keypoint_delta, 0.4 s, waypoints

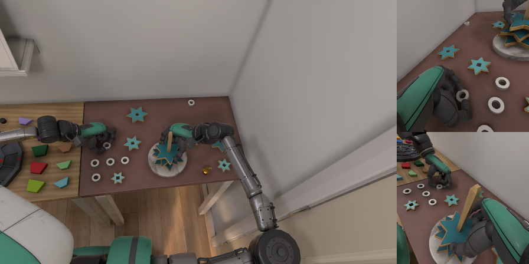R 19 768 367, -31 91 -27, -66 1 75, 38, tips 16 9 125, 15 80 125, 6 45 63, -10 42 56, -22 42 51. L -199 850 399, 34 92 -22, -54 0 -84, 10, tips 18 -28 107, 18 -63 108, 6 -44 63, -10 -42 56, -22 -42 51. Base. Camera 1667, 13 86 50, 99 -15 0

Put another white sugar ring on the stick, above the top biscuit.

R500499500491501511509500490t500501500i500499500m500500500r500500500l501500500 L504484500505500508494500490t499497497i502509496m500500500r500500500l500500500 B500500500
